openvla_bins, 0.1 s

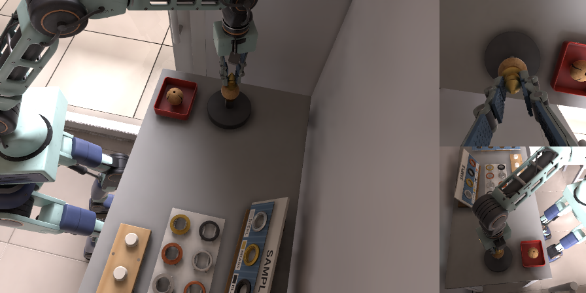R 33 -193 981, -2 46 89, -98 18 -12, 24. Camera 952, 2 -46 -89

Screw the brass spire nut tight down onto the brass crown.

128 128 128 127 147 163 0
